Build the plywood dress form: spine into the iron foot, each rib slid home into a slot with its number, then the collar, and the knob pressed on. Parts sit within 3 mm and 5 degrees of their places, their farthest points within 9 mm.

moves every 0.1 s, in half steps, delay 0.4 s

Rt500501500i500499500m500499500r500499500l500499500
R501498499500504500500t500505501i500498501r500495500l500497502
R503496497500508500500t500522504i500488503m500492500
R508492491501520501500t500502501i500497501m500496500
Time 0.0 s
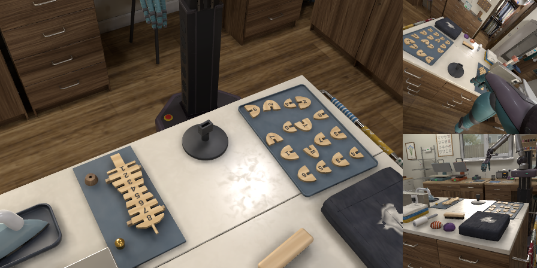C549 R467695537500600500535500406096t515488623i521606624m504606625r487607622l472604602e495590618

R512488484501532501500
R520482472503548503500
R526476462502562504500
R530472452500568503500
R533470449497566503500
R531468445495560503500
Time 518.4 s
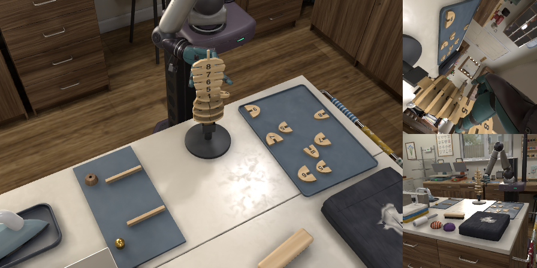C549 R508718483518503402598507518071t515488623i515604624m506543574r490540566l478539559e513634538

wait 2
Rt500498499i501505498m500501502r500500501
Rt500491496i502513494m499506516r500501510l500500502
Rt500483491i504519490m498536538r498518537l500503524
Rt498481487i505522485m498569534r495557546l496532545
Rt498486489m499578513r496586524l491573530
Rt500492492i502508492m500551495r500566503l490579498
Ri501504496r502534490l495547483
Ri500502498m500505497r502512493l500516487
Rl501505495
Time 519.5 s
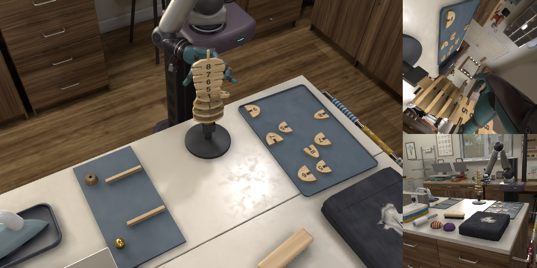C549 R508718483518503402598507518096t514469612i520624614m504595616r486576614l476556599e513634538

R498498509i500500499
R495498520l500502498e486492509
R496494531500498500500l500502498e477484525
R499486537503494500500e477476541
R511470521513494501500
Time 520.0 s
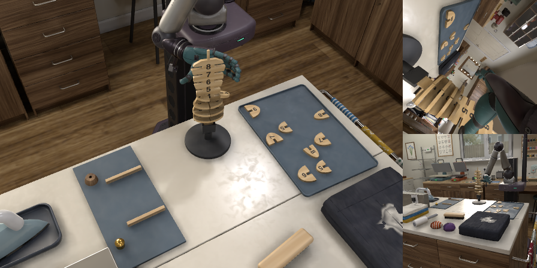C549 R508718483518503402598507518096t515464607i521630607m504630608r488631604l470623586e513634538

R528452498524496500500
R543444476534510495500
R550446465539528489500
R549458463539548484500
R545472468536560481500
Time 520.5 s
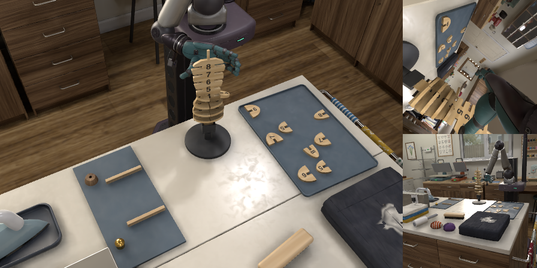C549 R508716488520506402598507520096t515464607i521630607m504630608r488631604l469625583e510631544

R540486477530566479500
R536496484526566477500
R532506491520562478500
R529512494516558479500
R528518496512554481500
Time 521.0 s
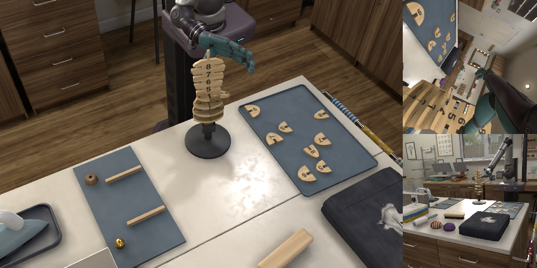C549 R517708481499527404600497498096t515464607i521630607m504630608r488631604l469625584e510622576

R525520496508554483500
R525524496505554483500
R524524497502554483500
R524528497499560483500
R524532497496568483500
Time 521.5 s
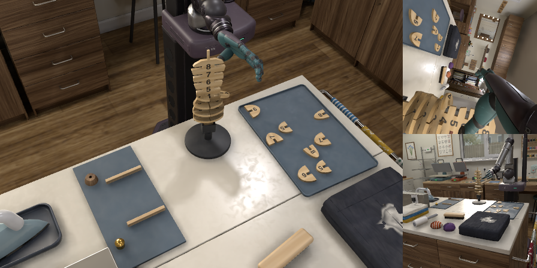C549 R521709478467540414590485459096t515464607i521630607m504630608r488631604l469625584e503622589

R527538497492572485500
R528544501488574486500
R524544503485568489500
R517540505484560494500
R503530503486544498500
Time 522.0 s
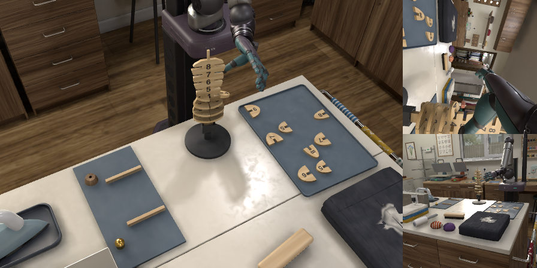C549 R526714478442545432566475429096t515464607i521630607m504630608r488631604l469625584e511622579

R490518499490528499500
R484508499494516500500
hold
hold
hold
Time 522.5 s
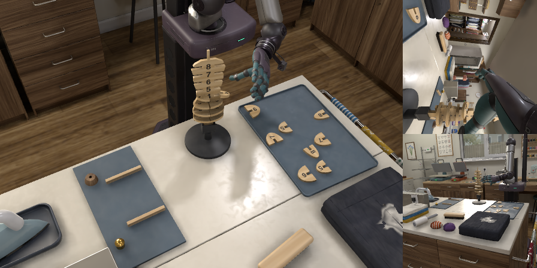C549 R529721478422543455532465412096t515464607i521630607m504630608r488631604l469625584e532628562

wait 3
R496500502
hold
hold
Ri500500501
Rt500503503i498496505m500489504r500496502
Rt501510509i496488511m500457506r499472510l501488512
Rt500517513i495482513m501426485r500427498l504453522
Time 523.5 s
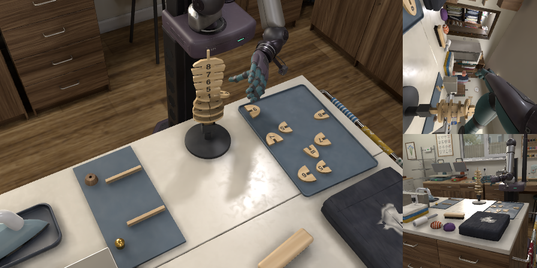C549 R527722478420542458528464411096t515464607i521630607m504630608r488631604l469625584e535630560

Rt500519512i496480511m502432466r502420470l508423501
Rt501514508m502462462r503447453l508432463
Rt500508504l505466458
Rl501494477
Rr500499497l501500496
Rr500500498l501500498
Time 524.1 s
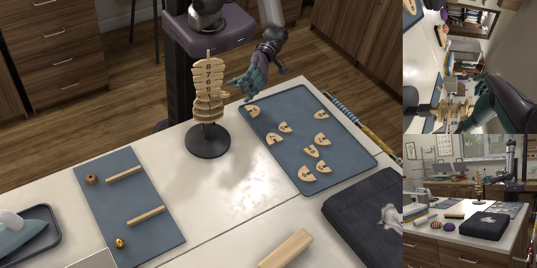C549 R527722478420542458528464411096t515477618i516616619m504566605r487574610l472591605e535630560

hold
Rr500500499l500500498
Rl500500498
hold
hold
Rl500500499
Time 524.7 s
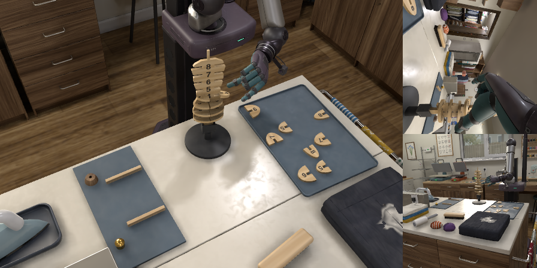C549 R527722478420542458528464411072t515488623i515606623m506544574r490540566l479539561e535630560

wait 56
R490498499t500504501i500492502
R481498497t500511501i500481502
R470496495t500512501
R461496492t500513500i500488500
R457494491499500501500t500512500
R456494490t500512500i500495500
R460494491t500502500
R467496492t500505500i500491500m500500498r500500498l501500498
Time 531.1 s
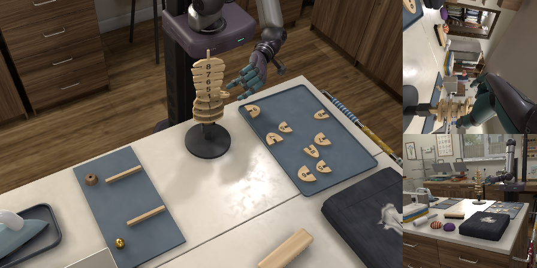C549 R526722478420542458528464411053t515498624i515589625m506544574r490540566l478539560e534629560

R477496496t500501500i500498500m500499500r500499500l501500500
Rt500506500i500495500m500500499r500500499l500500499
Rt500501500i500503500m500500501r500500501l500500501
hold
Ri500503500
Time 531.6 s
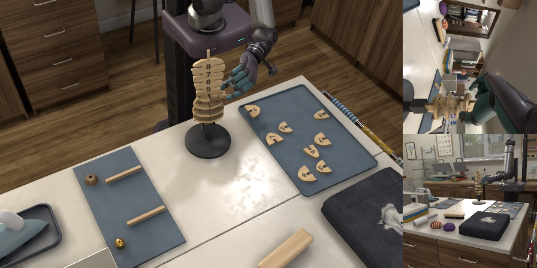C549 R518721476420542458528463411037t515510624i515580625m506544574r490540565l479539559e531629560

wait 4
Rt500505500i500495500
R497500500
Rt500505500i500495500
Rt500504500i500495500
Rt500504500i500495500
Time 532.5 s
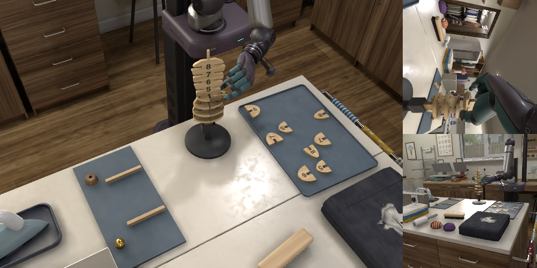C549 R517720475420542458528463411034t515513624i515580625m506544574r490540566l479539560e531628560

Rt500504500i500495500
Rt500502499i500497499
Rt500507499i501493499m500500498r500500498l500500498
Rt500511498i501489498m500500497r500500497l501500497
Rm500500497r500500497
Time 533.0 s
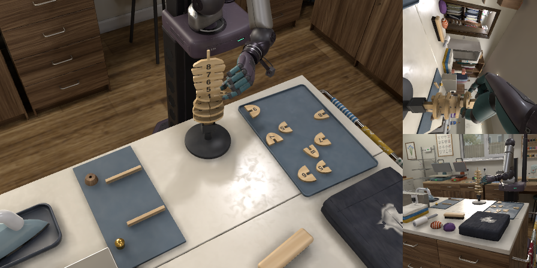C549 R517721475420542458528463411024t515519624i515573625m506544574r490540566l479539560e531629559

Rt501512498i501488498m500500497r500500497l501501497
Rm500500497r500500497
Rt501512498m500500497r500500497l500500498
Rm500500497r500500497l500500498
hold
Rm500500497r500501498l500501498
hold
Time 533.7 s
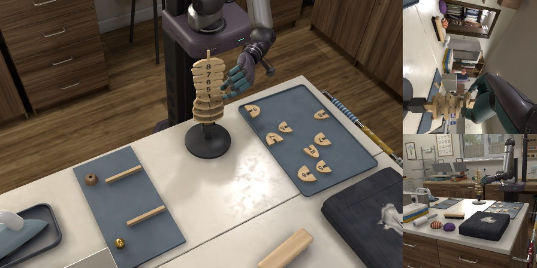C549 R517721475420542458528463411023t515520624i515572626m506544569r490540561l479540555e531629559

R497500500503500500500
R498498496504500501500m500501498r500501499l500501499
R498498493506500503500
R500498492507500501500
R500498492507500501500r499501499
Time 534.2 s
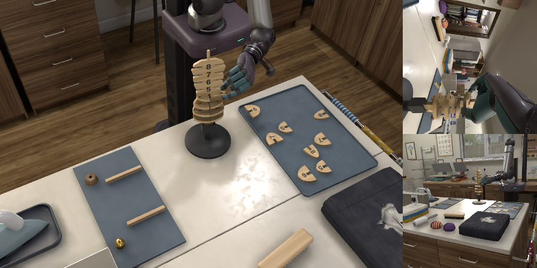C549 R517721475420542458528463411023t515520624i515572626m506544565r490541558l478541552e531629559

hold
R498498496508500500500
R498496496511502497500
R498494496519504490500
R498492496525506487500
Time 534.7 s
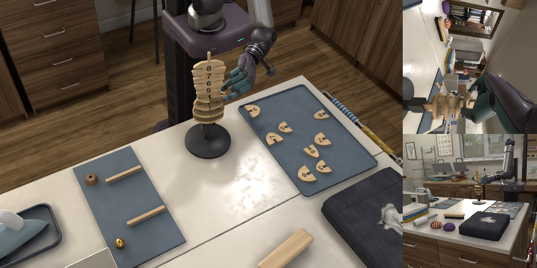C549 R517721474419543459528467410023t515520624i515572626m506545563r490542557l478542552e530628560

R500492497530508484500
R500490497533508481500
R501490496534508483500
R501490496533508481500
R501490496532508483500
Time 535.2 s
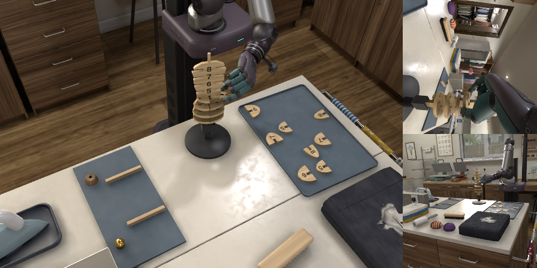C549 R517720473420550466525476406023t516520624i515571626m506545563r490542556l478542551e527627562

R500492497526506486500
R497494497518504489500
R496496499511504494500
hold
hold
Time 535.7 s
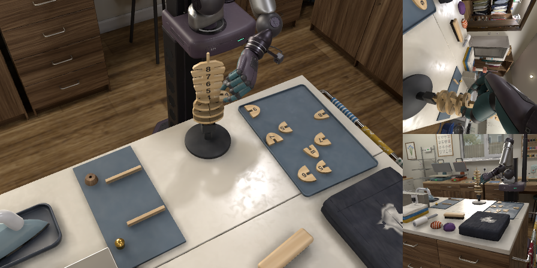C549 R518719473424563482518493402021t516521624i515570625m506545563r490542556l478542551e521625566

hold
R494500500500500500500
hold
hold
Rt499508499i501494499r500501499
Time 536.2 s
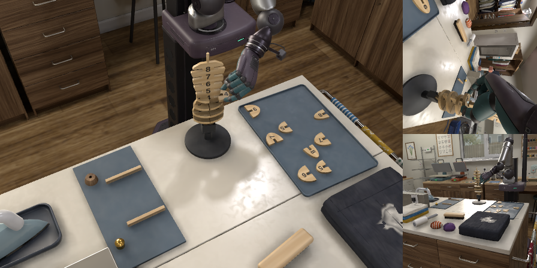C549 R519719473427568489516501401019t516522624i516569625m506545563r490542556l478542551e520624567

Rt499503500i500498500r500501500
Rt500499500i500501500r500499500
Rt500497500i500503500r500499500
Rt500495500i500505500
Rt499491500i500511500m500499505r500500503l500499501
Ri500509500m500498507r500499504l501498505
Rt499497500i499505500m500499507r500499507l500499504
Rm500500506
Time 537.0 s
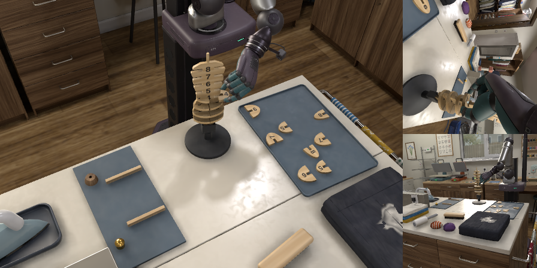C549 R519719473427568489516501401022t516521624i516570625m506545563r490542556l478542551e520624567

Rr500500504l500500502
R497500503
R495502503499498501500m500500501r500500502
R490504502500496503500l500500502
R487504502499494504500
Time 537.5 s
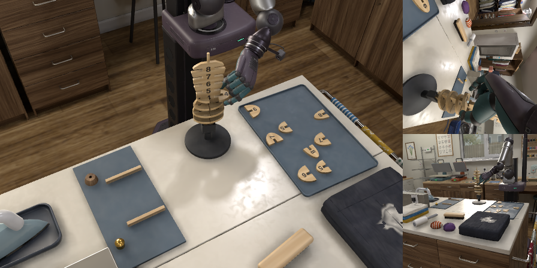C549 R518719473427568489516501401034t515513624i515581625m506543571r490540563l478540556e520624567

R486506501499492504500l501500501
R489504501499494504500l501500501
R493502502
Rl500499501
hold
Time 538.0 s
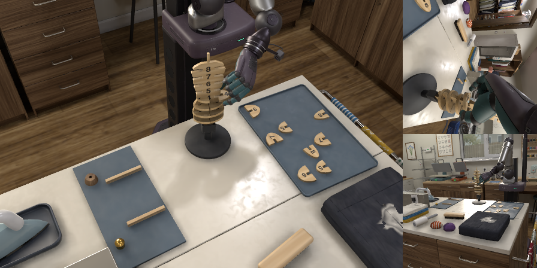C549 R517720473427567488517501402034t515513624i515581625m506543574r490540566l478540558e520624567

hold
Rt500505500i501495500
hold
Rt500505500i500495500
Rt500504500i500495500
Rt500504500i500495500
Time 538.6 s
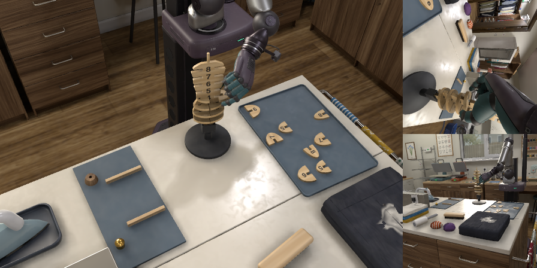C549 R516720473426565485520501402034t515513624i515580626m506543574r490540566l478539560e520624567

Rt499500500i500494500
Rt500503499i500496499
Rt501509498i501491498m500500498r500500498l501501498
Rt501516497i501487497m500500497r500500497
Rm500500497r500500497l501500497
R497498500500500497500t501515497i502486497m500500497r500500497l501500497
R497496500501502493500i502486497m500500497r500500497
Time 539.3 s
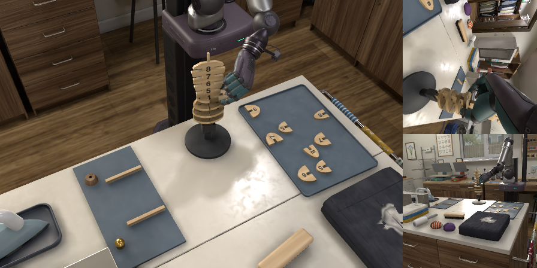C549 R516720473426565485520501402025t515518625i515573626m506543574r490540566l478539560e520624567

R494494500501502487500m500500497r500500497l500500498
R494492500501502484500m500500497r500500497l500500498
R494492500501502487500
Rt500515497m500500497r500501497l500501498
hold
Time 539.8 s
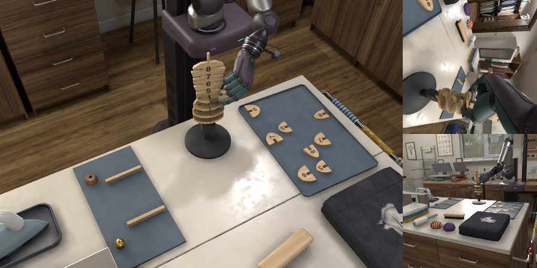C549 R516720473427567486520501402022t516520624i515572625m506543568r490540561l479540555e519624567

R497496500
Rm500501498r500501499l500501499
hold
hold
Rm500501500r499501499
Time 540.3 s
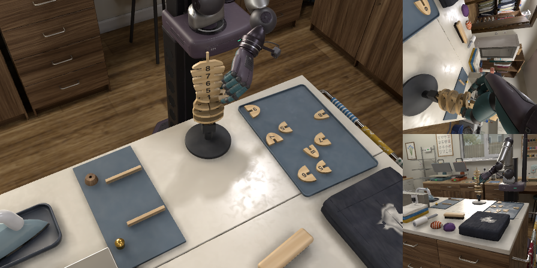C549 R516720473431571487519500402023t516520624i516571625m506543565r490541557l479541552e518624569

hold
hold
hold
hold
hold
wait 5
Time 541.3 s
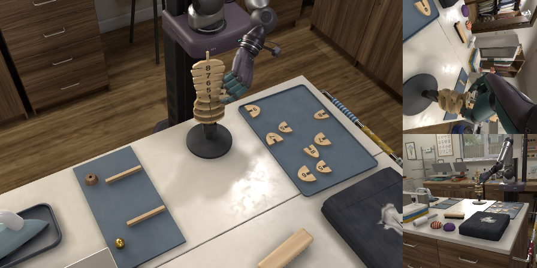C549 R517719473431571487519500402023t516520624i516571625m506545563r490542556l479542551e517624569

hold
hold
hold
hold
hold
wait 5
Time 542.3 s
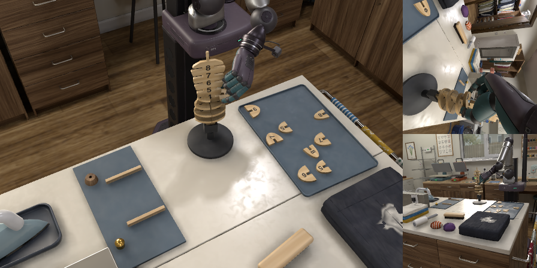C549 R517719473431571487519500402023t516520624i516571625m506545563r490542556l479542551e517624569

hold
hold
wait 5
Rt498515497r500501499l500500499
hold
hold
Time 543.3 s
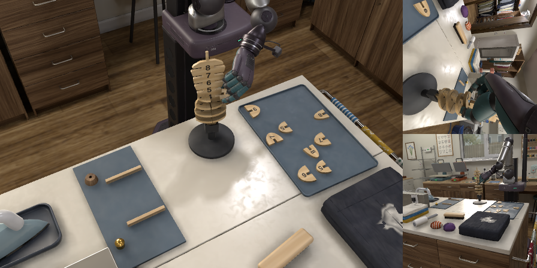C549 R517719473431571487519500402023t516520624i516571625m506545563r490542556l479542551e517623569

hold
R490504502500500503500
R492508503499500507500t499511498i501489498
Rt500504500i500496500
Rt500499500i500501500
Rt500497500i500503500
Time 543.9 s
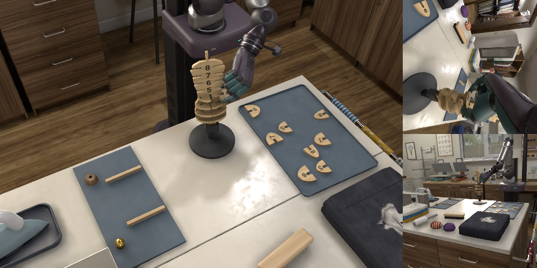C549 R517719473431571487519500402023t515520624i516571625m506545563r490543555l478542550e517623569

Rt500495500i500505500
Rt500491500i500510500m500499505r500498504l501498503
Rt500493500i500507500m500500506r500499504l500498507
Rt500497500m500500506r500498507l500498506
Rm500500506r500499504l500499508
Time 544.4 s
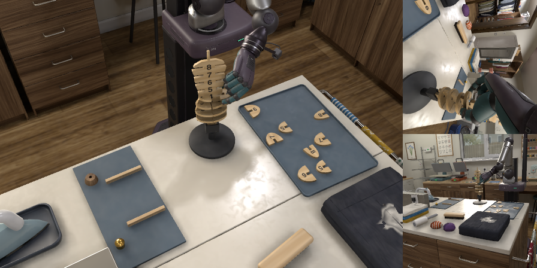C549 R517720473429569486519500402028t516517624i515574626m506545563r490543555l478542550e518624568

Rm500499505r500500502l500499508
R496500502r500500502
R503498503500500500500r500500502l499500504
R514498505500500503500m500500501r500500502l500500503
R526498507499500504500r500500502l499501501
